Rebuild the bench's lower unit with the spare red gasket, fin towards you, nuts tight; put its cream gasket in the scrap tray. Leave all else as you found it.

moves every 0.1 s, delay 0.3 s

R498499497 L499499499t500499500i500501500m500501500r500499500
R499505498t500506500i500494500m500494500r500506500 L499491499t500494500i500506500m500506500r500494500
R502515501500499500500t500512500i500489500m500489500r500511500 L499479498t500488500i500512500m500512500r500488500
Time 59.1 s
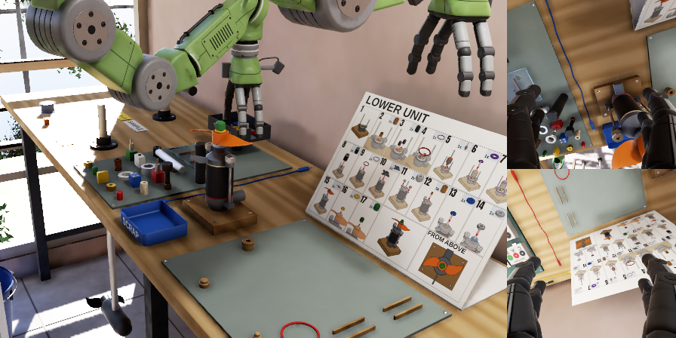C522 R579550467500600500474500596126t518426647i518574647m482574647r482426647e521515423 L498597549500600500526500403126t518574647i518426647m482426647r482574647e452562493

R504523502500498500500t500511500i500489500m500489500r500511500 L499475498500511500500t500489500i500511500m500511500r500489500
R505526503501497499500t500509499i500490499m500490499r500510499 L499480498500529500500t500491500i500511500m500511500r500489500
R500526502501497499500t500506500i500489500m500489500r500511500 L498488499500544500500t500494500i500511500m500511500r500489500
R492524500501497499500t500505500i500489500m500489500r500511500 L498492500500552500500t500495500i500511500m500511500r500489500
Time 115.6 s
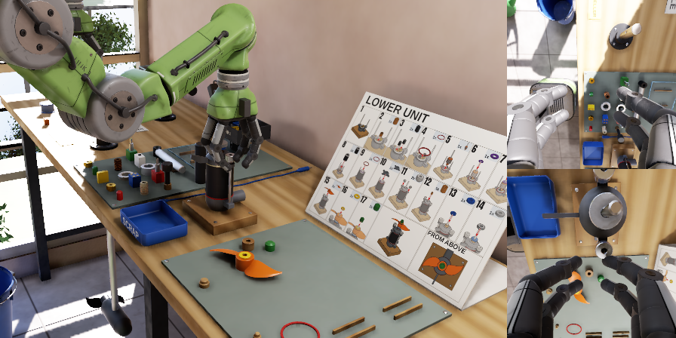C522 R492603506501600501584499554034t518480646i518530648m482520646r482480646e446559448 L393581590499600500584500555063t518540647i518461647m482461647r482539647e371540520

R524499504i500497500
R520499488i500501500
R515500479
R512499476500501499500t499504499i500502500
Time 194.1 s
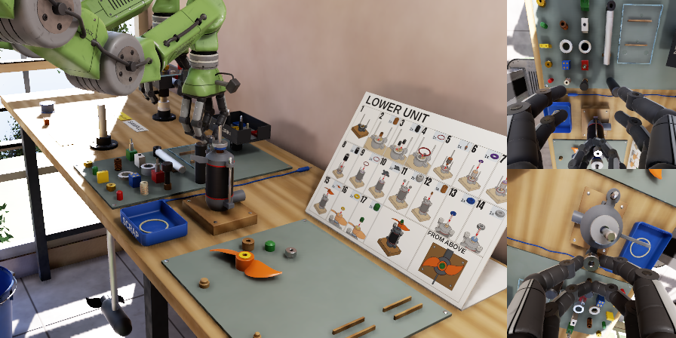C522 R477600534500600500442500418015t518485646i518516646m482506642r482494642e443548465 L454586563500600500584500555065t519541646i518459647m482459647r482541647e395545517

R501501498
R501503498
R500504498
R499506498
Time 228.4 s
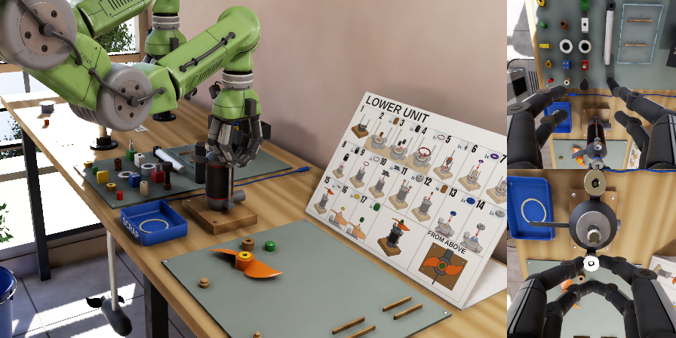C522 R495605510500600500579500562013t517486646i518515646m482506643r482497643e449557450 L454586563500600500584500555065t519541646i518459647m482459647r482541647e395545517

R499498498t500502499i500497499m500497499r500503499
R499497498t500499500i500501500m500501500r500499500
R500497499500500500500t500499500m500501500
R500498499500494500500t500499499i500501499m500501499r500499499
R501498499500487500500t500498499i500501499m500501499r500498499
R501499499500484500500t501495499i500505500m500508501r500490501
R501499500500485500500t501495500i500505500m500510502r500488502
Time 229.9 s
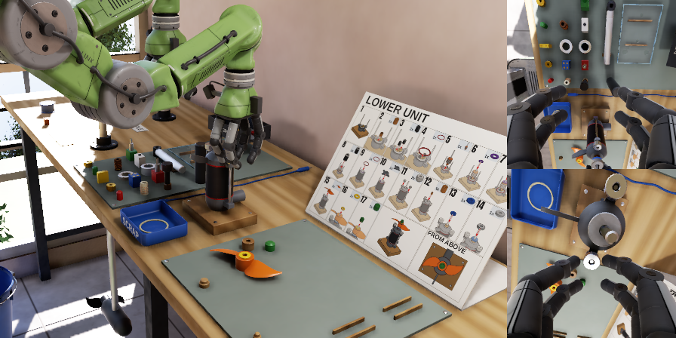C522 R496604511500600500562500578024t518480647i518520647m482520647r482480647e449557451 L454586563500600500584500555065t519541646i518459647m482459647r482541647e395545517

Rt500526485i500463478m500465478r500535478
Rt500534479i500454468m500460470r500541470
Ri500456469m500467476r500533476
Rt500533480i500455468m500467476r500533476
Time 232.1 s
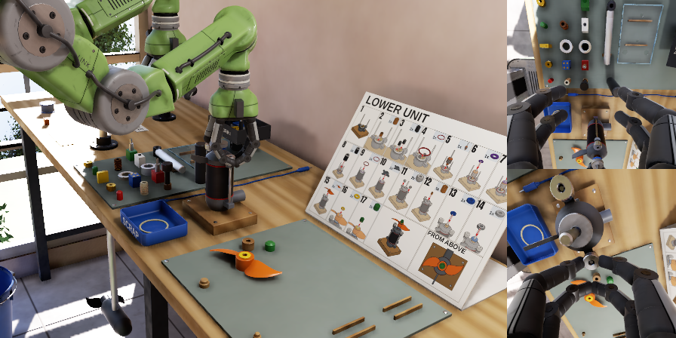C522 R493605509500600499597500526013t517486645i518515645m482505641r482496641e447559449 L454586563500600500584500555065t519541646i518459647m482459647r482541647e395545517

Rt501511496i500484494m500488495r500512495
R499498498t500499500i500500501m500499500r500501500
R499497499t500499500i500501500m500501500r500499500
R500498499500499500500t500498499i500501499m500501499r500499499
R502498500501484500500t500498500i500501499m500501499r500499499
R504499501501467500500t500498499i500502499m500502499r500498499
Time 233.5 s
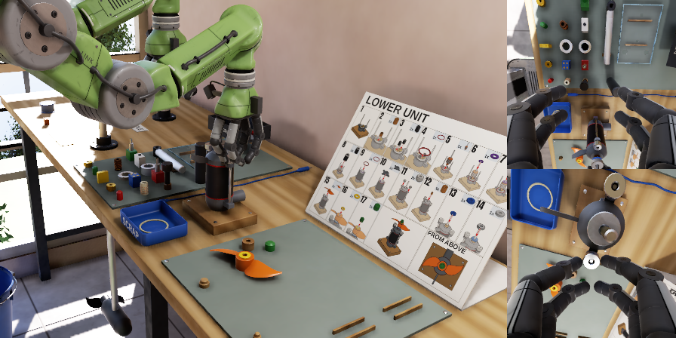C522 R496604511500600500562500578024t518481646i518520646m482514643r482487643e449556451 L454586563500600500584500555065t519541646i518459647m482459647r482541647e395545517

R499499498
Rr500498500
Rm500501500
hold
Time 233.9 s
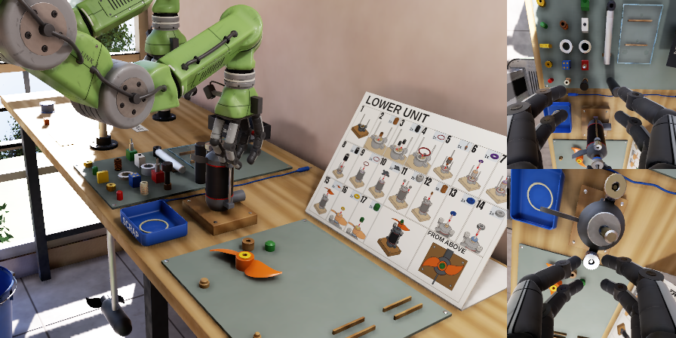C522 R496604510500600500562500578026t518479646i518521646m482520646r482480646e449556451 L454586563500600500584500555065t519541646i518459647m482459647r482541647e395545517

hold
R499500499t500504500i500496500m500495500r500504500
R499501499t500510500i500490500m500489500r500510500
Rt500504499i500494499m500494499r500505499
Rt500514494i500478491m500479491r500521491
Rt501526485i500462477m500466478r500534479
Rt501532480i500455467m500462471r500538472
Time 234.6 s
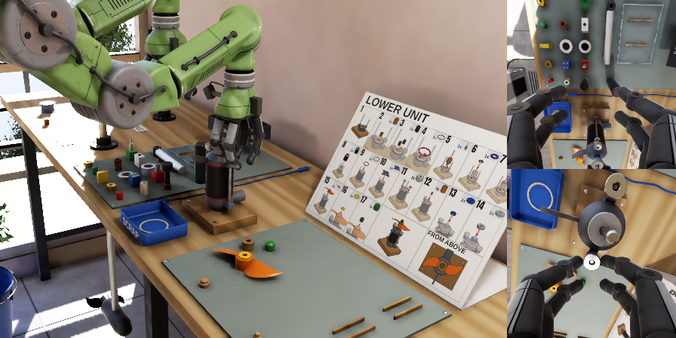C522 R496604511500600500562500578018t518484647i518518647m482515647r482484646e449557451 L454586563500600500584500555065t519541646i518459647m482459647r482541647e395545517

Ri500456468m500468475r500532476
Rt500533480i500454468m500467475r500533476
hold
hold
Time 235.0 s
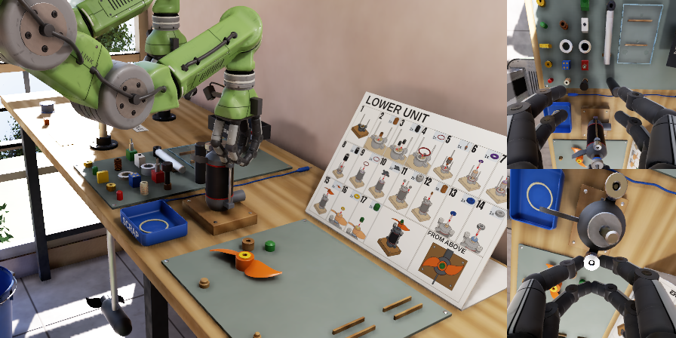C522 R496605511500600500562500578014t518486645i518516645m482504641r482495641e449557450 L454586563500600500584500555065t519541646i518459647m482459647r482541647e395545517

hold
R499499498500509500500
R498499497500518500500
R497498496501523500500
R497499496501524500500
R496499497500524500500
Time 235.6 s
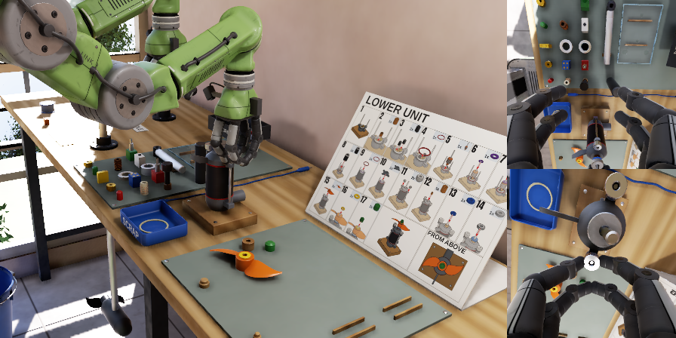C522 R495605510500600500568500573014t517486645i518516645m482504641r482495641e449557450 L454586563500600500584500555065t519541646i518459647m482459647r482541647e395545517

R495498499500523500500
R494498500500523500500
R495498501500522500500
R496498501500515500500
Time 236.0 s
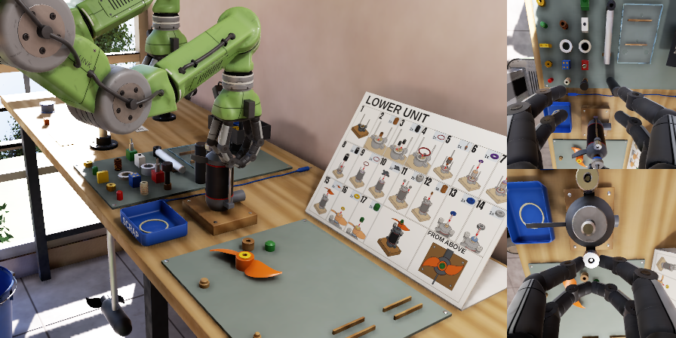C522 R495605509500600500588500547012t517486645i518514645m482504641r482495641e448558449 L454586562500600500584500555065t519541646i518459647m482459647r482541647e395545517

R497498502
hold
hold
Rt502525487i499464479m500474483r500526484
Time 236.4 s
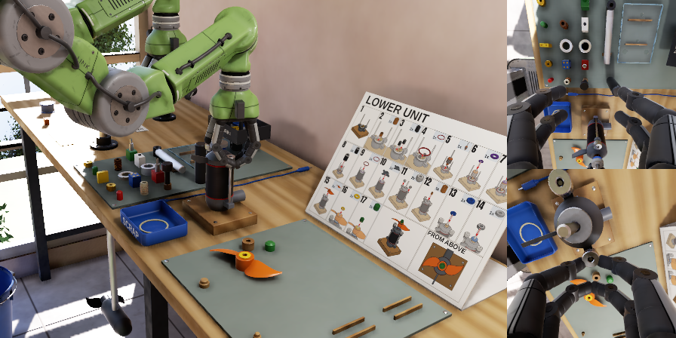C522 R494605508500600499597500524012t516487645i518514645m482504641r482495641e447559449 L454586562500600500584500555065t519541646i518459647m482459647r482541647e395545517

R498497502t501509497i500486495m500490496r500510496
Rt500499500i500500501m500500501r500501500
R498496502i500501500m500501500r500499500
R498494502t500499499i500501499m500501499r500499499
R499493501t500499499i500501499m500501499r500499499
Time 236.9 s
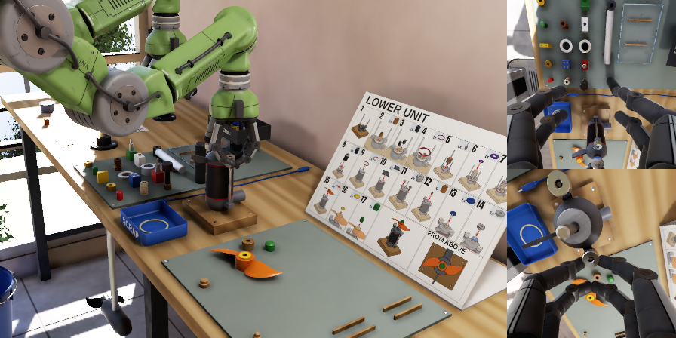C522 R494604508500600500597500524015t516484646i518516646m482506643r482494642e447559449 L454586563500600500584500555065t519541646i518459647m482459647r482541647e395545517

R499491499t501496500i500504500m500507501r500493501
R499491498t502494501i500505500m500511503r500489503
R499493498t502496501m500512503r500489503
Rm500509503r500491503
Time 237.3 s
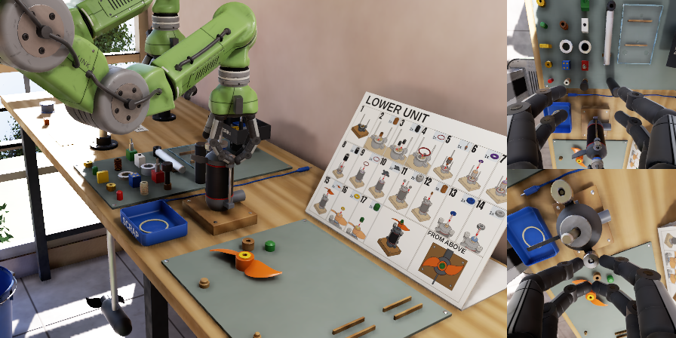C522 R493602509500600500597500523021t516482645i518518646m482509642r482491642e448558449 L454586563500600500584500555065t519541646i518459647m482459647r482541647e395545517

Rt501499500m500506501
Rm500504501r500496501
Rr500498501
Ri500501501
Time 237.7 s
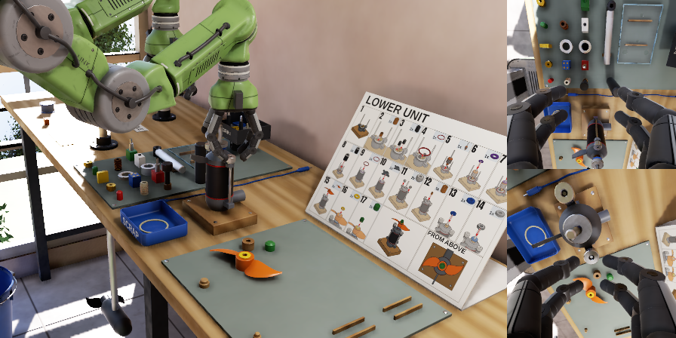C522 R493600509500600500597500523029t518478646i518522646m482521646r482479646e448558450 L454586563500600500584500555065t519541646i518459647m482459647r482541647e395545517

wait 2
R500498499500498500500
R500491503500488501500
R501484507501476501500
R502485512501465500500
R502491514500459500500
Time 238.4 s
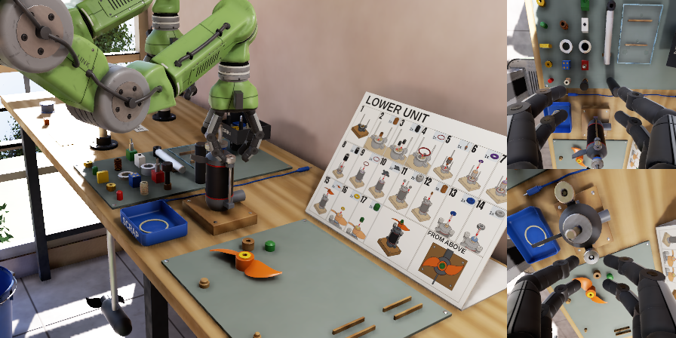C522 R493600509500600500597500526031t518477646i518524647m482523646r482477647e448557450 L454586563500600500584500555065t519541646i518459647m482459647r482541647e395545517

R502495515500456500500
R502496514501455500500
R502497513501455500500
R501497512500456500500
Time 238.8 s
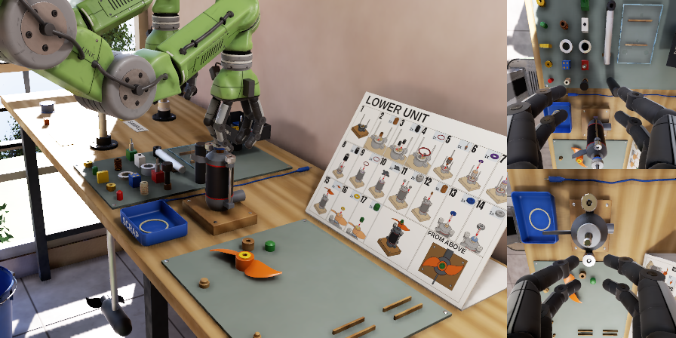C522 R494595515499600500571501570031t518477646i518524647m482523646r482477647e450552455 L454586563500600500584500555065t519541646i518459647m482459647r482541647e395545517

R500497511500456499500
R498497511501455499500
R497497511501455500500
R496497510501456500500
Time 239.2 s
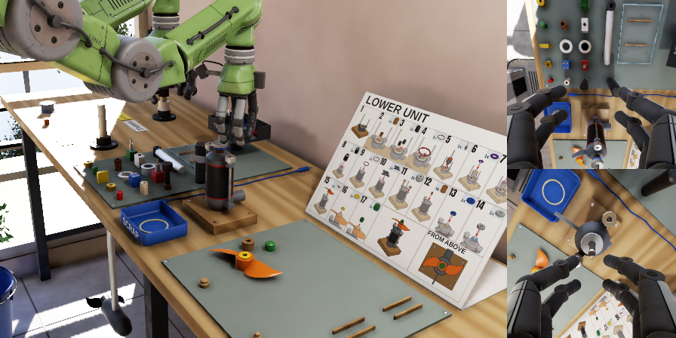C522 R495595521499600499515501599031t518477646i518524647m482523646r482477647e452547459 L454586563500600500584500555065t519541646i518459647m482459647r482541647e395545517

R494498509501456500500
R492499508500455500500
R491499507500455500500
R490499506500456500500
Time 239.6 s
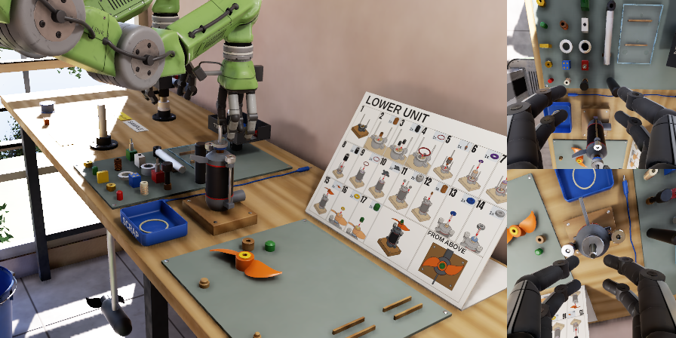C522 R493594526500600500446500584031t518477646i518524647m482523646r482477647e452544462 L454586563500600500584500555065t519541646i518459647m482459647r482541647e395545517

R489500505501456500500
R488501504501455500500
R488500503501456500500
R487500502500456500500
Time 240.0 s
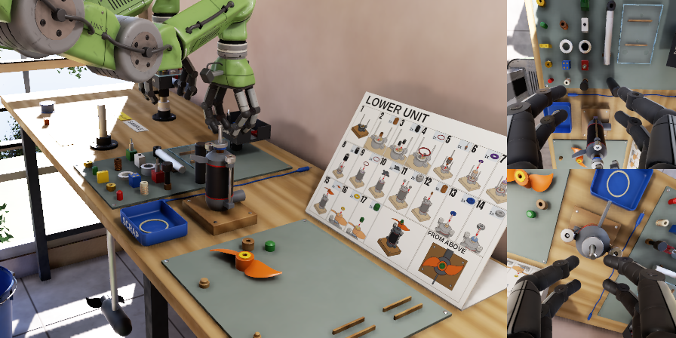C522 R489594529499600500406499535031t518477646i518524647m482523646r482477647e450542464 L454586563500600500584500555065t519541646i518459647m482459647r482541647e395545517

R486501503500456500500
R486501503500456500500
R485502503501456500500
R484504503501456500500
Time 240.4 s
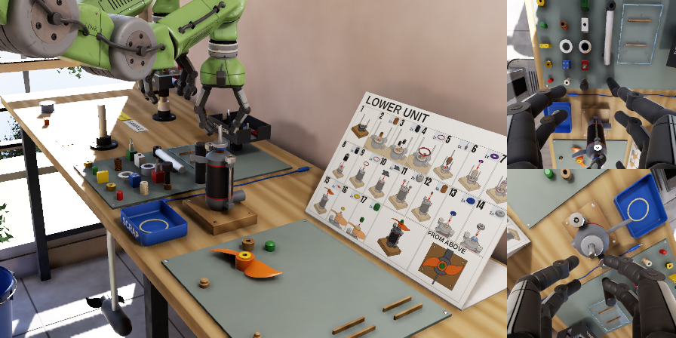C522 R485594531499600500402499480031t518477646i518524647m482523646r482477647e447542464 L454586563500600500584500555065t519541646i518459647m482459647r482541647e395545517

R486510502500459500500
R489517501500464500500
R494519500501478500500
R498517499
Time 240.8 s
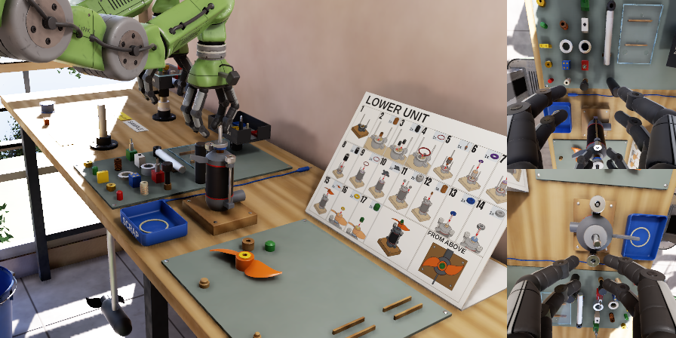C522 R478597533499600500438499422031t518477646i518524647m482523646r482477647e444543464 L454586563500600500584500555065t519541646i518459647m482459647r482541647e395545517

R500510498
hold
hold
hold
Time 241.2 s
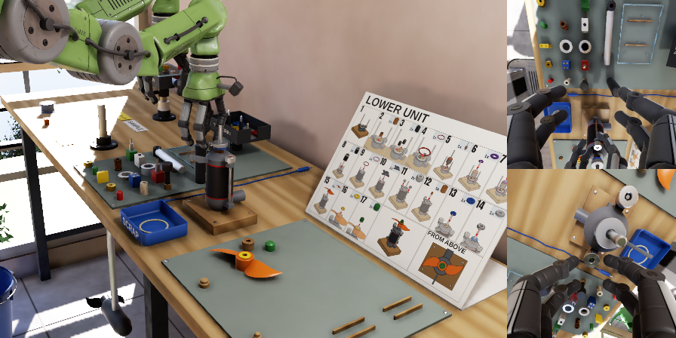C522 R477604533499600500454500411031t518477646i518523647m482523646r482477647e443545464 L454586563500600500584500555065t519541646i518459647m482459647r482541647e395545517

Rt500505500i500493499m500495500r500506500
R499500498t500510500i500488499m500489500r500511500
R499500498500499500500t500511500i500488500m500489500r500511500
Rt500502499i500494498m500495498r500506498
R499500498500500500500t500514493i500476488m500480490r500521489
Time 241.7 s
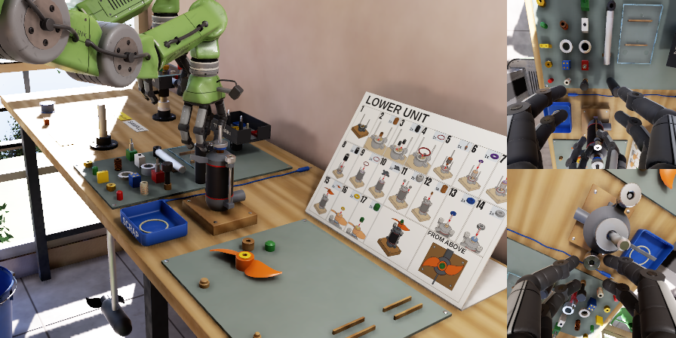C522 R477604533499600500454500411020t518482646i518518647m482519647r482482647e443545463 L454586563500600500584500555065t519541646i518459647m482459647r482541647e395545517

Rt500527484i500460474m500466477r500535476
Rt500533480i500456468m500464473r500536472
Rm500468476r500532476
Rt500533480i500454467m500466475r500534475
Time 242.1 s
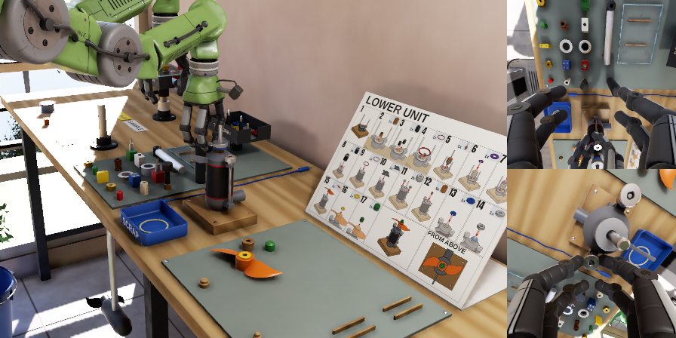C522 R477604533499600500455500411015t518484646i518515646m482506642r482495642e443545463 L454586563500600500584500555065t519541646i518459647m482459647r482541647e395545517

hold
R500498499500502500500
R500498500500512500500
R501498502500523500500
R502498502500528500500
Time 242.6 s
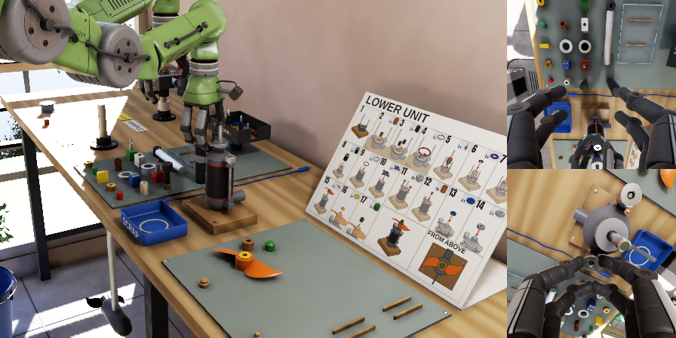C522 R477605533499600500455500411014t518485645i518515645m482505641r482496641e443545463 L454586563500600500584500555065t519541646i518459647m482459647r482541647e395545517

R503498502500529500500
R503498502500530499500
R503498501500530499500
R503498501500529500500
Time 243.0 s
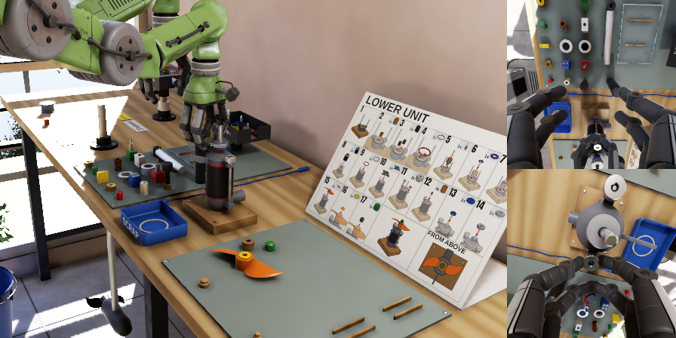C522 R478604534499600500430499429014t518485645i518515646m482505641r482496641e444544465 L454586563500600500584500555065t519541646i518459647m482459647r482541647e395545517

R504498501500529500500
R504498500500529500500
R504498500500528500500
R502498499501518500500
